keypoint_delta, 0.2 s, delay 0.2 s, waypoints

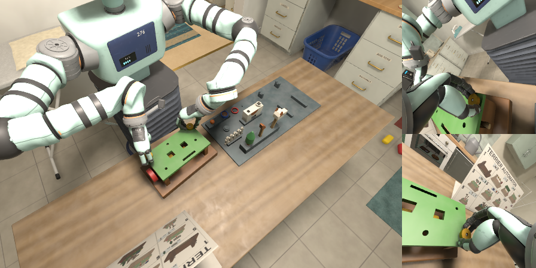R -171 578 298, 0 100 0, 13 0 -99, 21, tips 12 23 104, 20 56 105, 4 57 106. L -46 579 409, 0 100 0, 100 0 7, 22, tips 13 -21 105, 20 -57 105, 5 -56 105. Base. Camera 699, -1 84 54, 100 1 0

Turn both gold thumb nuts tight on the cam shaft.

R500501502468499485532500514t501498500i500501500m500502500 L500500499490499539511500467t500504500i500496500m500495500 B500500500
